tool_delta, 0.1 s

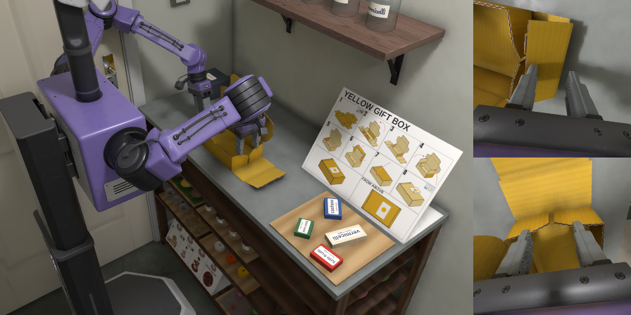R 41 908 1203, -5 100 7, -80 0 -60, 57. L -115 905 1414, 15 97 -21, -57 26 78, 40. Base. Camera 980, 0 62 78, 100 -1 0

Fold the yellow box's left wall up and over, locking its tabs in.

R501498510500500500499 L497468506515500500501 B500500500
